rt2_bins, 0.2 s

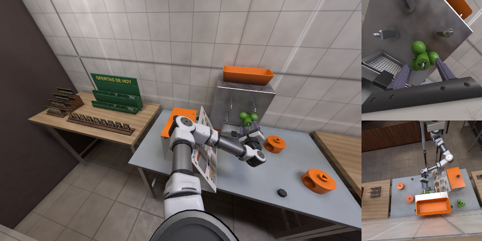R 852 -238 230, 100 -3 -1, -1 -65 76, 68. Base. Camera 252 21 718, 74 19 -65, 24 -97 0

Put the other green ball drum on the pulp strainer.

0 109 147 142 124 135 129 90 128 128 128
